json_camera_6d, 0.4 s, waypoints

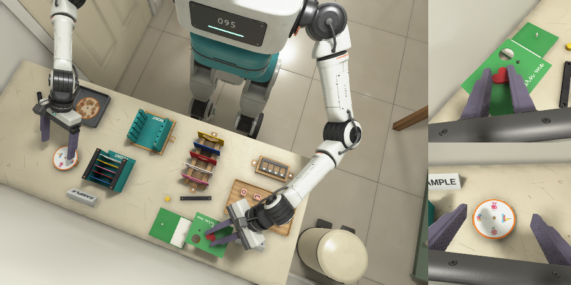R -544 14 934, -37 76 54, -84 -52 15, 108. L -5 297 840, -67 48 57, -41 -88 25, 26. Base. Camera 1789, 0 -27 -96
{"right": {"position": [-0.544, 0.014, 0.934], "rotation": [-0.397, 0.399, -0.827, -0.841, -0.520, 0.153], "gripper": 0.108}, "left": {"position": [-0.005, 0.297, 0.840], "rotation": [-0.621, 0.075, -0.780, -0.415, -0.876, 0.246], "gripper": 0.026}, "base": [0.000, 0.000, 0.000]}

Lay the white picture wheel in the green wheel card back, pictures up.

{"right": {"position": [-0.547, 0.032, 0.938], "rotation": [-0.272, 0.434, -0.859, -0.921, -0.376, 0.102], "gripper": 0.108}, "left": {"position": [-0.005, 0.297, 0.840], "rotation": [-0.620, 0.075, -0.781, -0.415, -0.876, 0.245], "gripper": 0.016}, "base": [0.000, 0.000, 0.000]}
